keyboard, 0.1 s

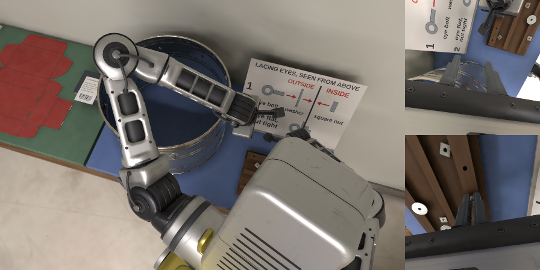R 299 1072 371, 0 100 0, 28 0 96, 6. L 150 809 405, 29 91 29, -23 36 -90, 43. Base. Camera 1117, 1 91 41, 100 -1 0

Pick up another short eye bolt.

R> r3 x6
